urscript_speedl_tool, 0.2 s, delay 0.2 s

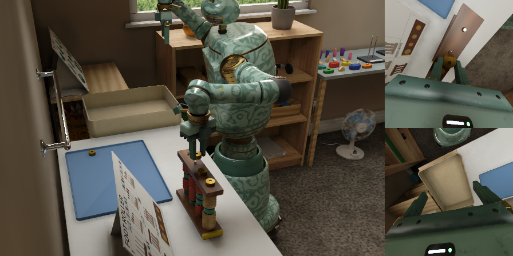R -118 522 1848, -1 100 0, 16 1 -99, 110. L 23 703 1138, 0 100 0, 79 0 61, 28. Base. Camera 933, 0 47 88, 100 -1 0

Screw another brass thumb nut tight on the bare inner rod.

speedl(in_tool([0.000, 0.000, 0.000, 0.00, 0.00, 0.00]), a=5) # right
rq_move(0) # right
speedl(in_tool([0.021, 0.006, 0.030, 0.00, 0.00, -0.57]), a=5) # left
rq_move(255) # left
set_base([0.000, 0.000, 0.00])
